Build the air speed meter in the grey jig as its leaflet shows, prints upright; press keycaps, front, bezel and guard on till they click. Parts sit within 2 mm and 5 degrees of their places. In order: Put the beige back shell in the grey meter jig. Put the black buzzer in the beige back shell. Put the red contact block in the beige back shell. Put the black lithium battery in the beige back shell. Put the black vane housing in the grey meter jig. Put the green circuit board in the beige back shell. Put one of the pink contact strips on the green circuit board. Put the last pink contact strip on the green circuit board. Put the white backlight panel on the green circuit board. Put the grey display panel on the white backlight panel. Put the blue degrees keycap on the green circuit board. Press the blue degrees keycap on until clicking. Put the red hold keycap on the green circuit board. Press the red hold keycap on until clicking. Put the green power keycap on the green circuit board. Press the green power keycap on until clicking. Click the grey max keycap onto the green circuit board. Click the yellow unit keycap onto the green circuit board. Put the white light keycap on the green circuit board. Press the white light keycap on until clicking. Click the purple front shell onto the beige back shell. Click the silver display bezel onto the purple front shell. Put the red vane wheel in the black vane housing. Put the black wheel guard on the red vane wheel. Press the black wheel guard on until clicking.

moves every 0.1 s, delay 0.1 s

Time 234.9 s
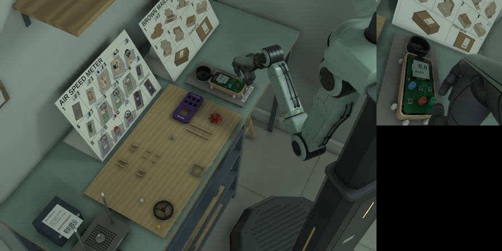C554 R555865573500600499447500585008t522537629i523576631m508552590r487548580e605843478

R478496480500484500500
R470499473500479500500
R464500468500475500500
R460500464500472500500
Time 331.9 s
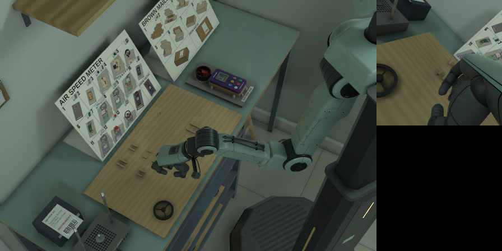C554 R483863456501600501403500526010t522536629i524577631m508552590r487548579e591842466

R488502446499509500500
R490507453499508501500
R493511466499506501500
R496514482499503500500
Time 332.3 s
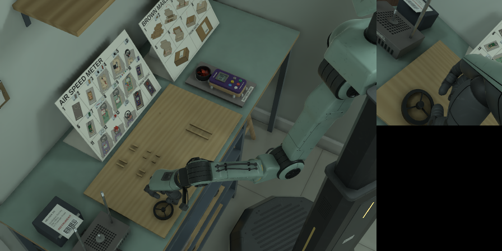C554 R478864435500600501408500538010t522536629i524577631m508552590r487548579e582840457

R498512493
R500506498
hold
hold
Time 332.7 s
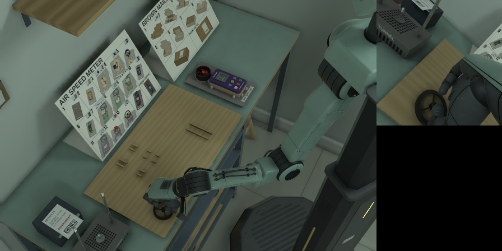C554 R477869430500600500409500541010t522536629i524577631m508552590r487548579e580839456

hold
R499503500500499500500
R499506501
R500507501
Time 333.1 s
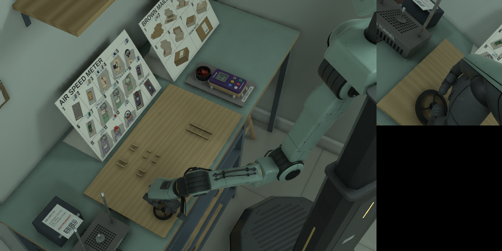C554 R477870430500600500408500540010t522536629i524577631m508552590r487548579e581839456

R500507500
R500508500
R500507500
hold
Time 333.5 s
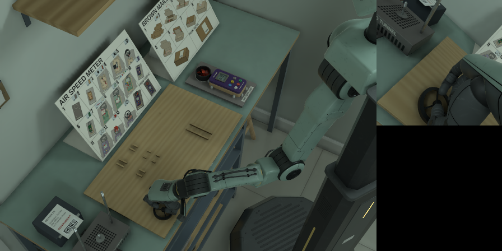C554 R477873430500600500408500540010t522536629i524577631m508552590r487548579e582840456

hold
R501500500
hold
Rt500502500i500498500
Rt500505500i501494500
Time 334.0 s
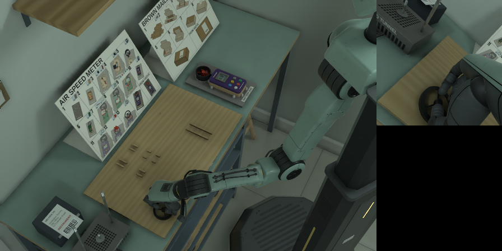C554 R477874430500600500408500540010t522536629i524577631m508552590r487548579e582840456

hold
Ri501494500
Ri500494500
Rt500501500i500494500
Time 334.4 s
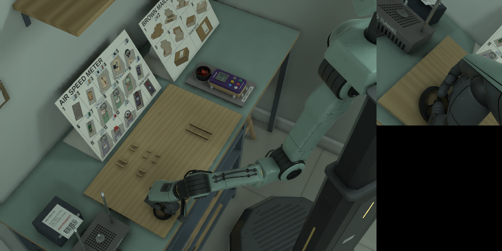C554 R477874430500600500408500540002t523540629i525571631m508552590r487548579e582840456

Rt500503500i501494500
Rt500501499i500498498m500500499
Rt500504497i501497496m500500497r500500497
Ri501496496m500499496r500500496
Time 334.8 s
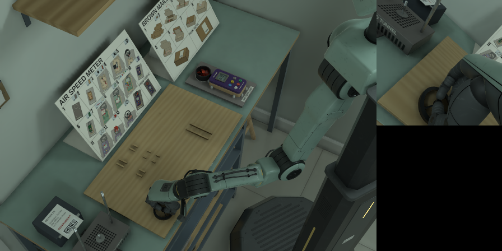C554 R477874430500600500408500540000t523540630i525567632m508552590r487548579e582840456

Rt500506498i501495498m500500496
R500497500m500500496r500500497
R500494500m500500496r500500497
R500491500i501494497m500500496r500500497
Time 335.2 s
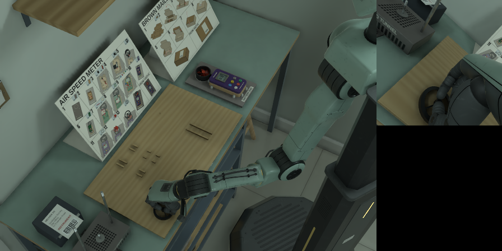C554 R477874430500600500408500540000t522540629i525567631m508552585r487548576e582840456

R500488500m500500496r500501497
R500484502500499500500m500500496r500501497
R501480506
R504478518500498500500m500501497r500501497
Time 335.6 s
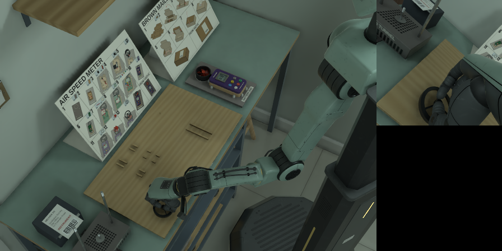C554 R477868431500600500408500539000t522540629i525567632m508552579r487549571e581839456

R507480530500496500500
R509488538500495499500
R510495543500495499500m500501499r500502499
R510498545500495500500
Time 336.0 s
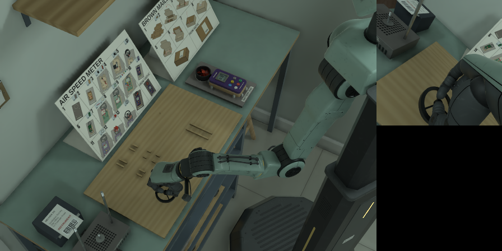C554 R480860442500600500406500534001t522540629i525567632m508553576r487550568e583840460

R510500545500495500500
R511500544500495500500
R511500544501495500500
R510500545501494500500
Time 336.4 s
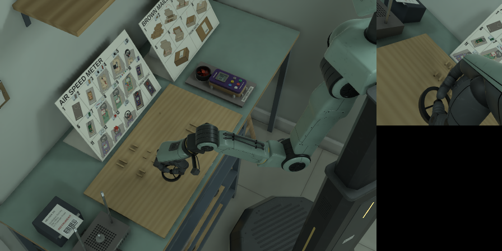C554 R484859462500600499404500526001t522540629i525567632m508554576r487552567e590842467

R510500545500494500500
R511500544500495500500
R510500544501496500500
R510500545501495500500
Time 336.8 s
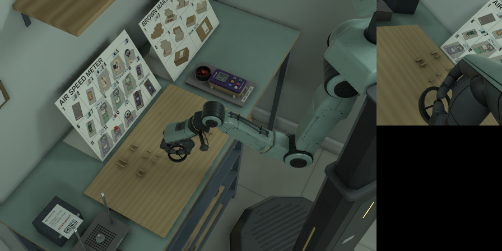C554 R489860482500600499402500517001t522540629i525567632m508554576r487552567e595843471

R510500545501495500500
R510500544501495500500
R510500544501495499500
R511500545500495499500
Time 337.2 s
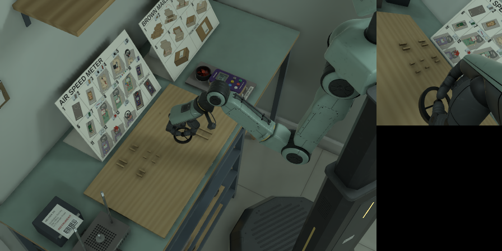C554 R493860500500600500401500511001t522540629i525567632m508554576r487552567e594843474

R511500545500494500500
R510500545501494500500
R510500544501495499500
R510500544500495499500
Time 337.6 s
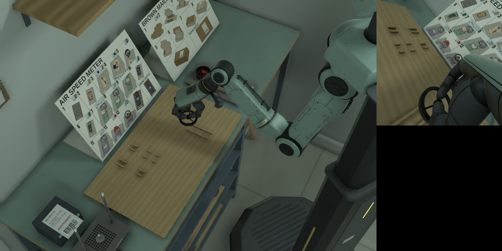C554 R499860523500600500400500500001t522540629i525567632m508554576r487552567e591841482

R510500544500495500500
R510500545501495500500
R511500545501495500500
R511499545500495500500
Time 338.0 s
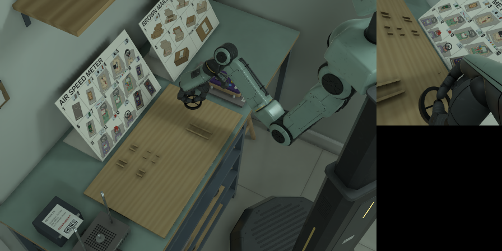C554 R503860543500600500400500492001t522540629i525567632m508554576r487552567e586838493

R510499544500495499500
R510500544501495499500
R510500544501495500500
R511500544501494500500
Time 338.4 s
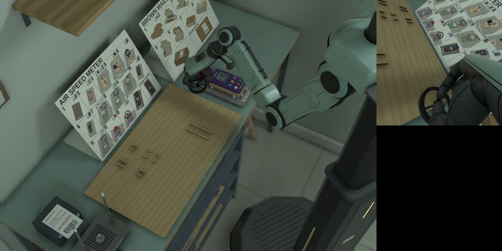C554 R508860563500600500401500484001t522540629i525567632m508554576r487552567e583833506

R510500544501494500500
R509502538500496500500
R507505530500497500500
R504508519501498500500
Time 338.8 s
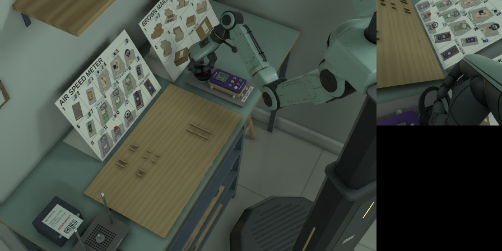C554 R513860581500600500403500475001t522540629i525567632m508554576r487552567e580825521

R502510509
R501507503
hold
hold
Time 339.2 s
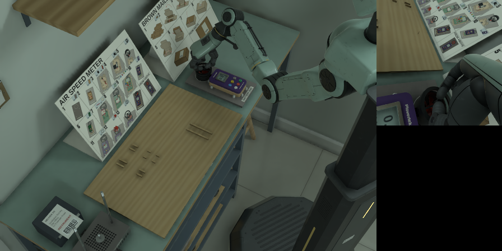C554 R514864587500600500404500473001t522540629i525567632m508554576r487552567e580822525

Rt502505497
hold
R500502500499501500500
R501504500497501500500t500504498i501495497
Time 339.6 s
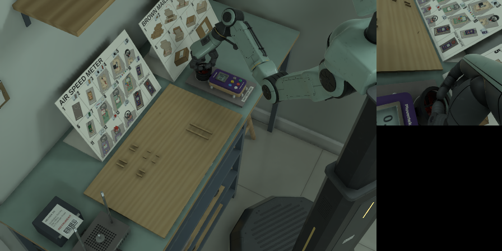C554 R514864587500600500403500474001t523540629i525567632m508554576r487552567e580822524

R501504500t500503499i501497498m500500502r500499501
Rm500499504r500498503
R499501500m500499504r500498504
R499501501i500497499m500499503
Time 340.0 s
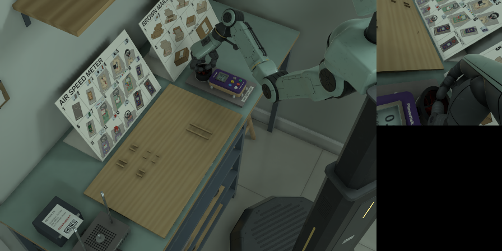C554 R514865587500600498403499474001t523540629i525567631m508554578r487551569e580822525

hold
R500500499
Rm500500502r500500501
R501500499
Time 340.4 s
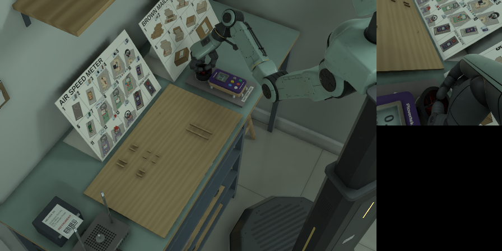C554 R514866587500600498403499474001t523540629i525567632m508552581r487550572e580822525

R501501500
R501501501
hold
R500500500
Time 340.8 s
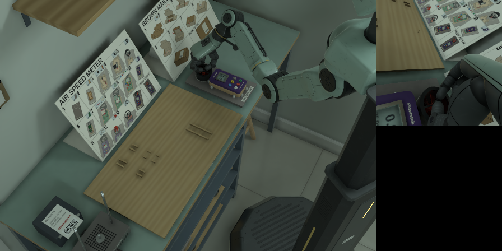C554 R514866587500600498403499474001t523540629i525567632m508553582r487550572e580822525

hold
hold
hold
R499501500499497499500
R499501501498493499500
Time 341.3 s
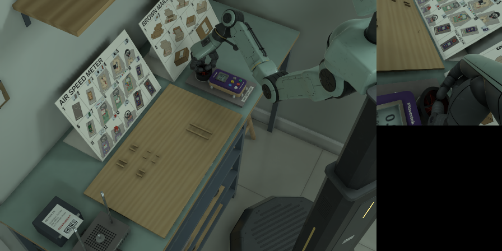C554 R514866587500600498403499474001t523540629i525567632m508553582r487550572e580822525

R500501501498494499500
hold
hold
hold
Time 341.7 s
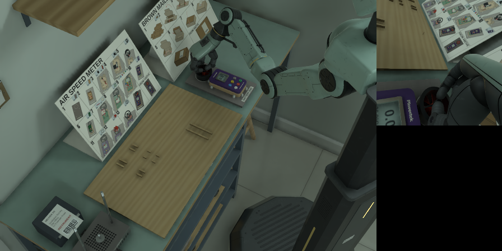C554 R514867587502600495405500468001t523540629i525567632m508553582r487550572e579819528

Rt500502499i500498499
Rt500499500i500499500
Ri500501500
Rt500499500
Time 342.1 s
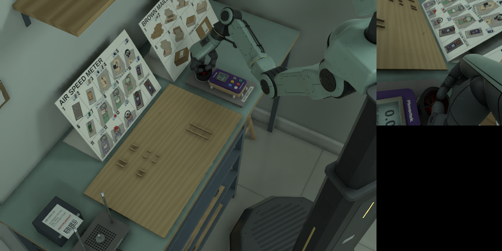C554 R514867587502600496405500468001t523540629i525567632m508553582r487550572e579819528

Rt500499500i500502500
Rt499496500i499507500m500500504r500499504
Ri499508499m500500505r500499505
Rt499498500m500500505r500499505
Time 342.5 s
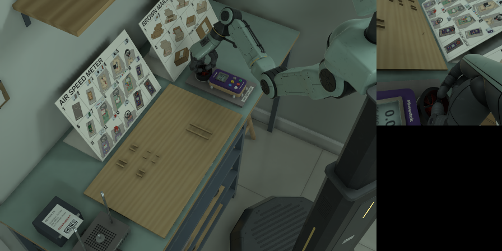C554 R514867587502600496405500468006t523537629i524572632m508552585r487549575e579819528

Rt500501499i500502499r500500503
Rm499500502r500500502
R500498500t500501500
R499496501m500500501
R499495504
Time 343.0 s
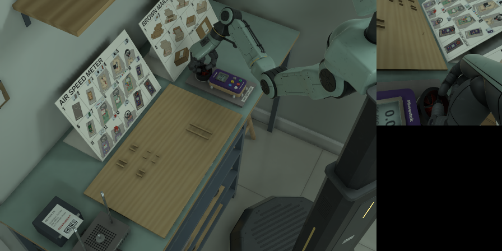C554 R514867587502600496405500468008t522537628i524575630m508552589r487549579e579819528

R500496508
R500498508
hold
R500500501
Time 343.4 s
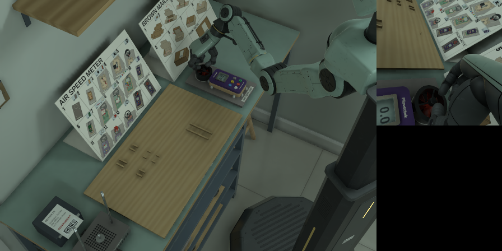C554 R514865590502600495405500468008t522537629i524575630m508552589r487549579e578817531

hold
hold
R496500496501500501500t500496500i499504500
R491501491503500501500t500494500i499506500
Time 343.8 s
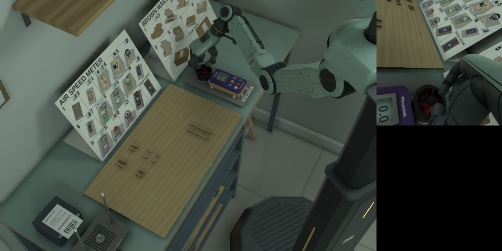C554 R514865590502600496405500468008t522537629i524575630m508552589r487549579e578817531

R489501489503500501500t500495500
R491501490503500501500
R495502494
R498503499
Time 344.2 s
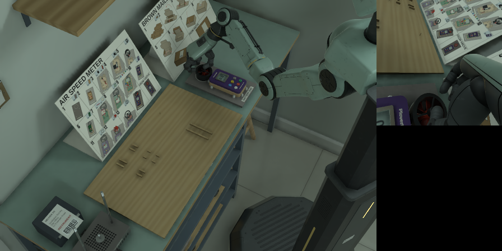C554 R510865586500600500405500468016t522532629i523581630m508552589r487549579e577820526

R500504501
R500504500
R500507499
R500510499
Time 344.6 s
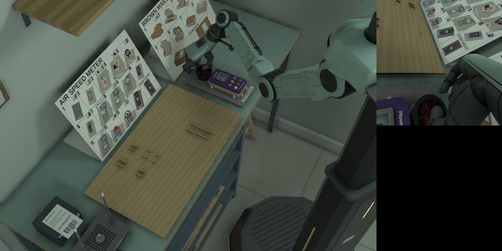C554 R509866586500600500405500468016t523532628i523581630m508552589r487549579e577820526

R500512499
R500514499
R499514499t500498503
R499512499
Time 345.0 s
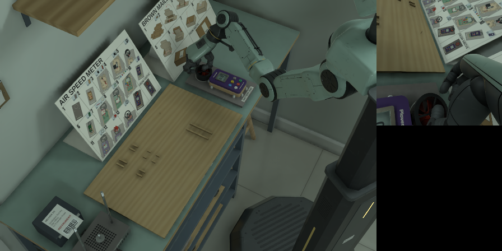C554 R509867586500600501405500468015t522533626i523581630m508552589r487549579e577820526

R499505499t499497504
R499498499t499497505
R499494499t499497505
R500492499
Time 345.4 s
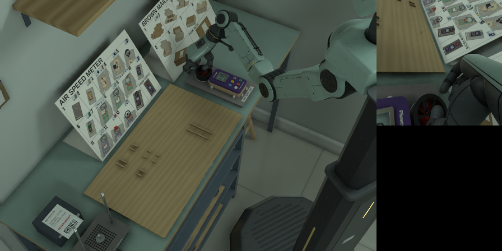C554 R509866586501600501405501468016t523532628i523581630m508552589r487549579e577820526

R501493500t499499500
Rt500501498
hold
Rt501501498
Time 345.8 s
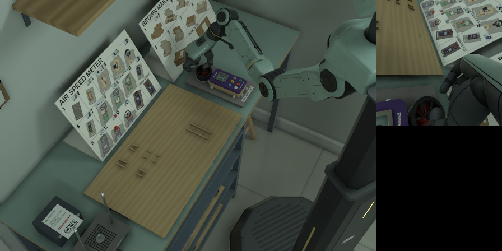C554 R509864586500600500405500468018t522530630i523581630m508552589r487549579e577820526

R500498500t501499499i500502500
R500488500t500495500i499505500
R500477500t500492501i499508500
R500473500t499494500i499506500
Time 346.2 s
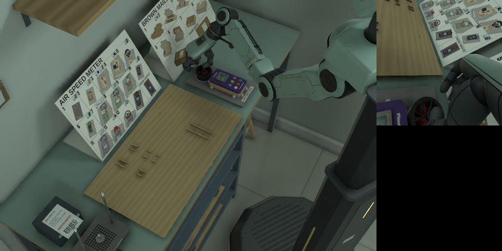C554 R509862586500600500405500468020t522529629i523584630m508552589r487549579e577820526

R500472499
R501465498
R503460497
R506465494
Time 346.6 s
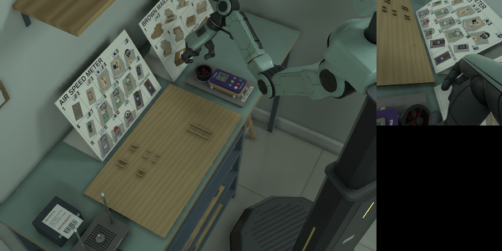C554 R509851586500600501405500468028t522523629i522589631m508552589r487549579e576818528

R509474490
R509487489
R508497490
R505500494
